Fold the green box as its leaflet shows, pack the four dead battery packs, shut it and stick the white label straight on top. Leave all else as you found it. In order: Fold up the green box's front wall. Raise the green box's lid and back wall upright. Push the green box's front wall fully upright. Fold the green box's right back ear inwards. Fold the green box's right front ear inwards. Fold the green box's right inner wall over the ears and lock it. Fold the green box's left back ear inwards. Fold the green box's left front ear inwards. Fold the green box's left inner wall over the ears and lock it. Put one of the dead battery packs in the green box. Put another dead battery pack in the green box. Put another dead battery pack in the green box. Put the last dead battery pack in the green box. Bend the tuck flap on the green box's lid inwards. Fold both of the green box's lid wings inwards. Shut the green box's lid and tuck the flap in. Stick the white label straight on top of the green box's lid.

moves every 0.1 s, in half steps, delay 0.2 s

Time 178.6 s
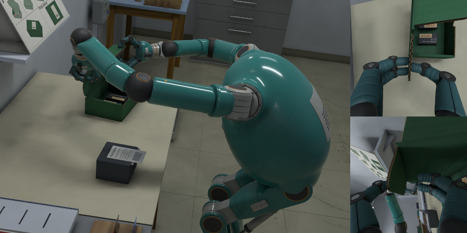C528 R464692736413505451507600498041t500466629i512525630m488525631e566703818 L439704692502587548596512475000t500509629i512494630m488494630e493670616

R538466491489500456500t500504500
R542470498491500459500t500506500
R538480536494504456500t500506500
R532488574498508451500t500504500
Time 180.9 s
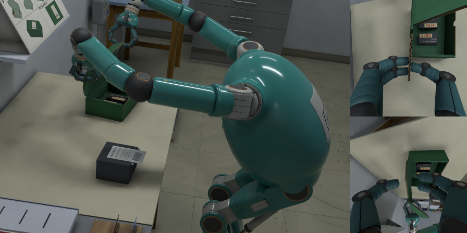C528 R461695767476587458595512472034t500474630i512525630m488525631e544670805 L439704692502588548596512475000t500509628i512494630m488494630e493670616

R483546475t500501499i500499500m500498499e484514489
R488538481t500506497i500496498m500495498e495514496
R493528488t500502500i500495500m500495500
R497516492i500495500m500496500
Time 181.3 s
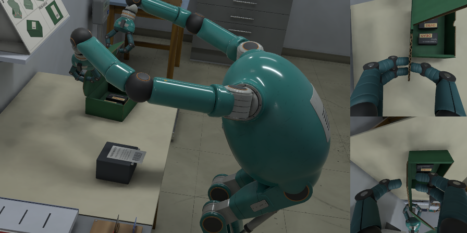C528 R459702763479588457596510473024t500479630i512520631m488519631e541672803 L439704692502587548596512475000t500509628i512494630m488494630e493670616

R499508496t500502501i500496501m500496501
R499502498t500503500i500495500m500495500
Rt500504500i500495500
Rt500504500i500495500m500495500
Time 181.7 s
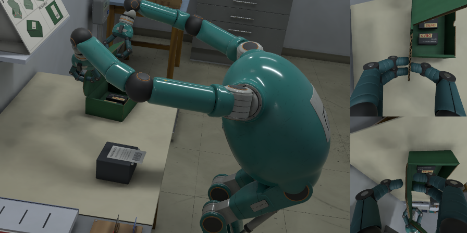C528 R458706761479588457596510473018t500481630i512516631m488516630e541674803 L439704692502588548596512475000t500509628i512494630m488494630e493670616

Rt500504500i500495500m500495500 Lt500488493
Rt500504500i500495500m500495500
Rt500504500i500495500m500495500
Rt500504500i500495500m500495500
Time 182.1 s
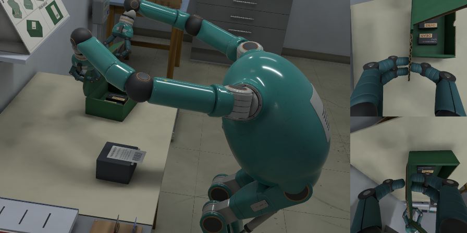C528 R458706761479588457596510473008t500485630i512511631m488510630e541674803 L439704692502588548596512475000t500509629i512494630m488494630e493670616

Rt500504500i500496500
Rt500501499i500499499m500499499
Rt500506495i500495496m500495496
Rt500512491i500491493m500490493
